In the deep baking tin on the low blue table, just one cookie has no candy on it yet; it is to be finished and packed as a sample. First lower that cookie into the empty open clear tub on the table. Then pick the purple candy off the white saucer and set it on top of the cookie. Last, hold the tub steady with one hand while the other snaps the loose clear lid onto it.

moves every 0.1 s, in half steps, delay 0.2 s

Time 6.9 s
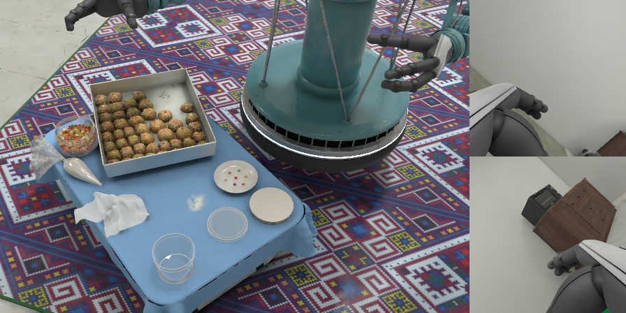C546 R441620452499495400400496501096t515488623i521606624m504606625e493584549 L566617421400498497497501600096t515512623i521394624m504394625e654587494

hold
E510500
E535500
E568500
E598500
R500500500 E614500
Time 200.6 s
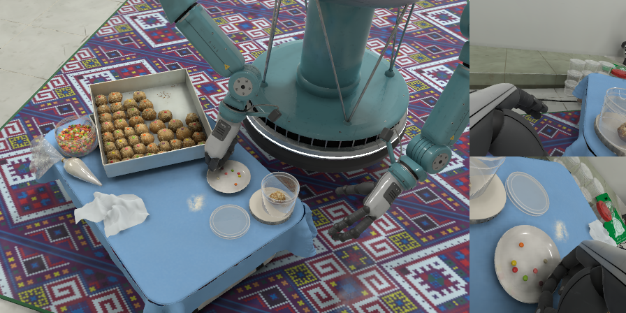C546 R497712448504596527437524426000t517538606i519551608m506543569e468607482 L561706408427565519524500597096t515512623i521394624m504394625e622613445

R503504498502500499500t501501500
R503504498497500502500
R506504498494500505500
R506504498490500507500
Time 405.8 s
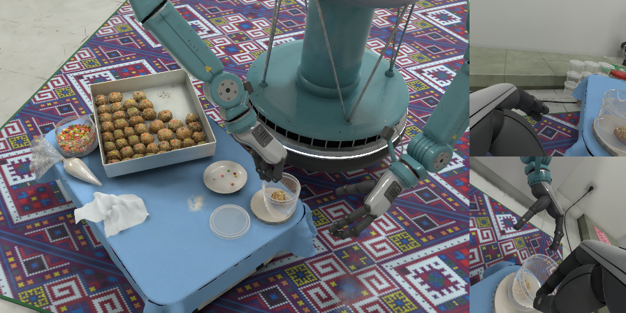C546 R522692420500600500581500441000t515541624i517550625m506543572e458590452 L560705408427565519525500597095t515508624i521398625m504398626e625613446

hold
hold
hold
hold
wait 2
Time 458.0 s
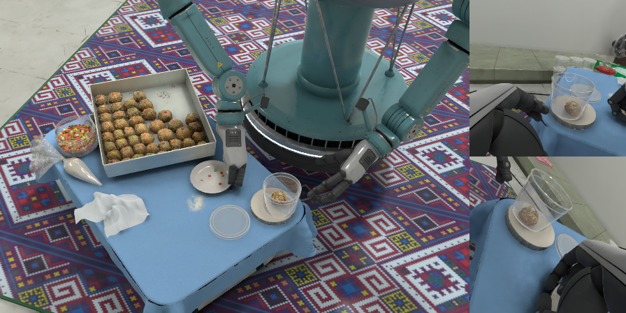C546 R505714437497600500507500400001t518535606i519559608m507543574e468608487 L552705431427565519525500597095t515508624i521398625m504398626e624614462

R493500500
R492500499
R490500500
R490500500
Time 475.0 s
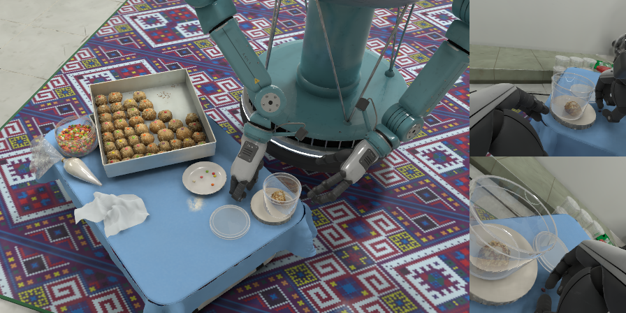C546 R511713426498600500444499417003t518534606i518560608m506543574e490613482 L552705431427565519525500597095t515508624i521398625m504398626e624614462

R501502502
R502502503
R502502503500502500500
R502502503
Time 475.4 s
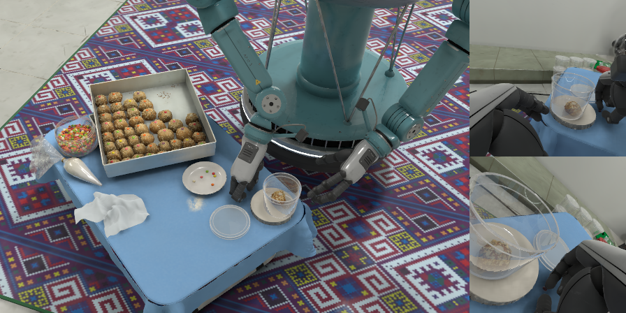C546 R511714426497600500444499417003t518534606i518560608m506543574e490613482 L552705431427565519525500597095t515508624i521398625m504398626e624614462

hold
R502502503
hold
hold
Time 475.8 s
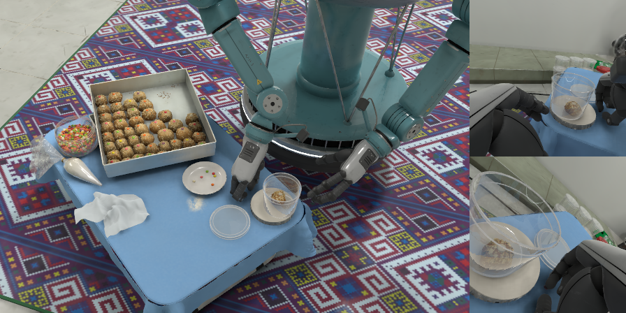C546 R511714426497600500443498418003t518534606i518560607m506543574e491613482 L552705431427565519525500597095t515508624i521398625m504398626e624614462

R500500500
hold
hold
R500496500501498502500
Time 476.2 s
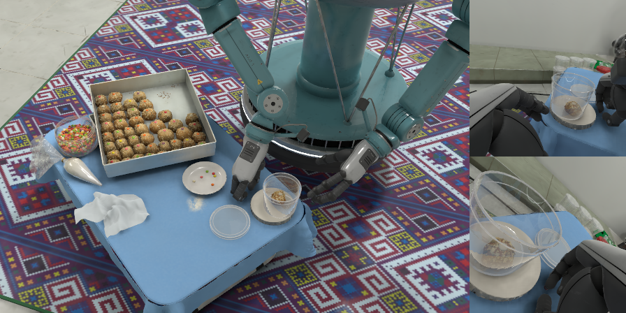C546 R512714427497600500443498418003t518534606i518560608m506543574e491613482 L552705431427565519525500597095t515508624i521398625m504398626e624614462

R499492498i499500501
R495490496
R492492493e486498495
R492494493i500500499e488498494
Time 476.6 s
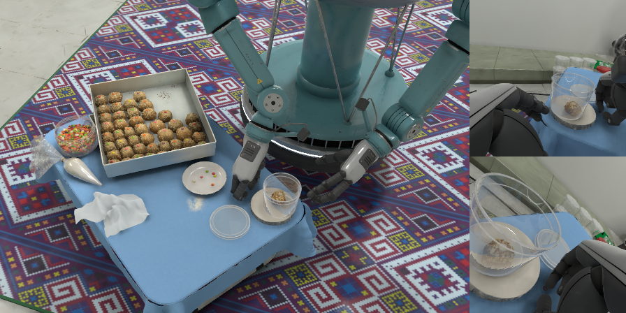C546 R512713426497600500444499417003t518534606i518561608m506543574e489613482 L552705431427565519525500597095t515508624i521398625m504398626e624614462

R492496493e492498496
Re496498498
hold
hold
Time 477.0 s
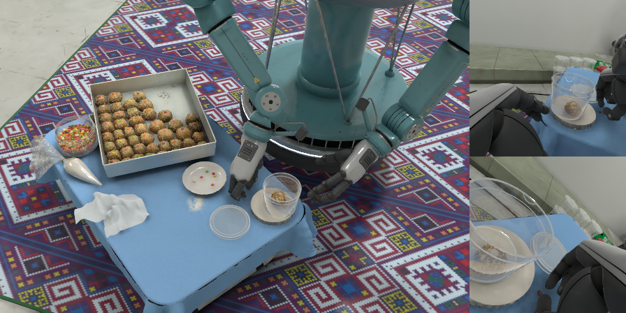C546 R510712425497600500444498417003t518534606i518561608m506543574e488613481 L552705431427565519525500597095t515508624i521398625m504398626e624614462

R500504497498500501500
R500506493497500502500
R501508494496500501500
R500508497
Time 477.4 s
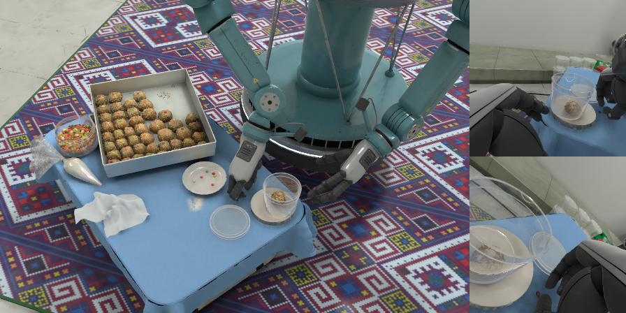C546 R510713425496600500444498417003t518534606i518561608m506543574e489613480 L552705431427565519525500597095t515508624i521398625m504398626e624614462

R500508500
R502506499
R500506500
hold
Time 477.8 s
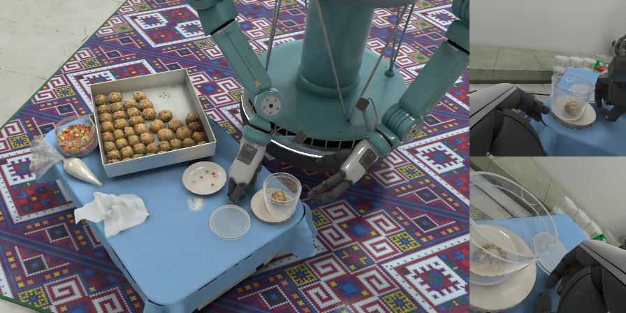C546 R510714424496600498444496417003t518534606i518561608m506543574e491613480 L552705431427565519525500597095t515508624i521398625m504398626e624614462

R500502500
hold
hold
hold
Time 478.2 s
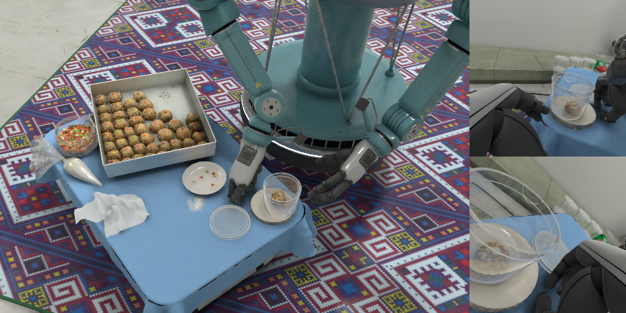C546 R510715424496600498444496417003t518534606i518561608m506543574e491613479 L552705431427565519525500597095t515508624i521398625m504398626e624614462

R498502501
R498504501
R498504501
hold
Ri500499500
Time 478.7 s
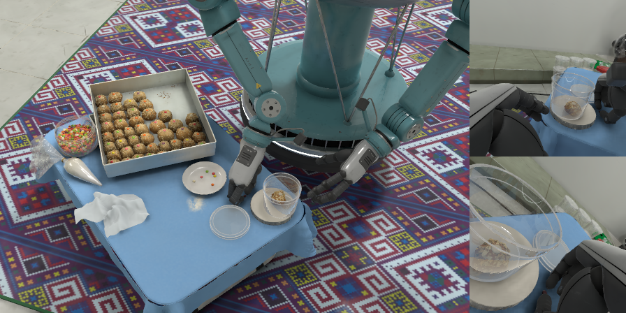C546 R510715424496600498444496417003t518534606i518561607m506543574e492613479 L552705431427565519525500597095t515508624i521398625m504398626e624614462

Rt500500501
Ri500499501
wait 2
Rt500504500i501495500
hold
Ri500495500
Rt500502500i500495500
Ri500495500
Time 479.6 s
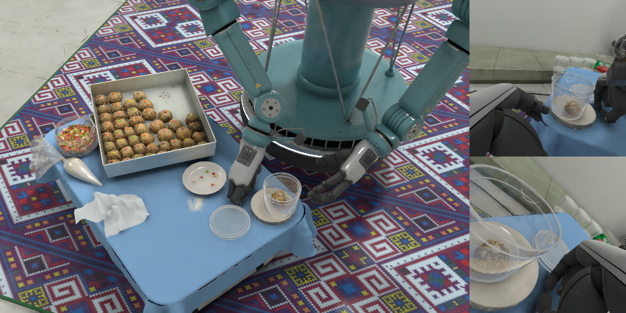C546 R510715424496600498444496417000t518537606i519556608m506543574e492613479 L552705431427565519525500597095t515508624i521398625m504398626e624614462

R500502500t500502500
Rt500499499i500499499m500501500
Rm500501498
Rm500500497
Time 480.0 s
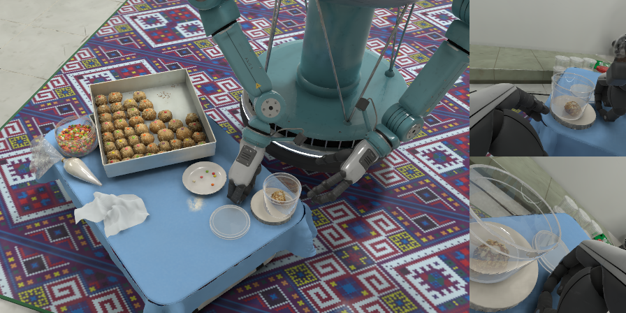C546 R509715424496600498444496417000t517537607i519553608m506543574e491613479 L552705431427565519525500597095t515508624i521398625m504398626e624614462

Rt500502500i500498500
Rm500500498
Rm500500498
hold
